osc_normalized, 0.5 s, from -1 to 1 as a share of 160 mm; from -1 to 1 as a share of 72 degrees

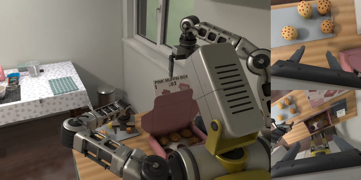R 440 -35 1327, 0 0 -100, 0 -100 0, 110. L 521 224 985, 33 -6 -94, -21 -98 -1, 73. Base. Camera -343 373 1711, 85 -21 -48, -23 -97 0

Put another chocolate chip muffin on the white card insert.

[0.000, 0.000, 0.000, 0.000, 0.000, 0.000, -1.00, 0.508, -0.291, -0.020, 0.003, 0.046, -0.084, -0.38, 0.000, 0.000, 0.000]
